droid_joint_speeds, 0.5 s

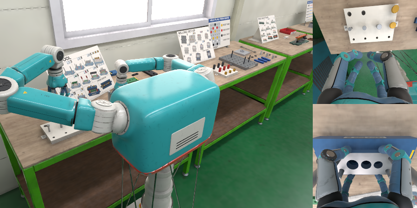R joints 78 33 -70 92 83 -90 29, 460 -80 51, 0 1 -100, 71 70 0, 75, tips 0 -46 123, 46 0 123, 0 43 123, -43 0 123. L joints 88 78 -66 116 -73 95 9, 402 291 215, 1 0 -100, 65 -76 0, 19, tips 0 16 123, 16 0 123, 0 -16 123, -16 0 123. Torso joints 429. Base. Camera -568 603 801, 62 -58 -53, -65 -75 7

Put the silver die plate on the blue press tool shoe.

[-0.02, -0.01, -0.01, -0.01, -0.02, 0.02, -0.01, 0.52, 0.000, -0.036, 0.017, 0.056, 0.000, 0.032, -0.002, 0.038, 0.028, -0.057, 0.000, 0.032, 0.00, 0.00, 0.00, 0.00, 0.00, 0.00, 0.00, 0.86, 0.000, 0.000, 0.000, 0.000, 0.000, 0.000, 0.000, 0.000, 0.000, 0.000, 0.000, 0.000, 0.000, 0.000, 0.000, 0.000]
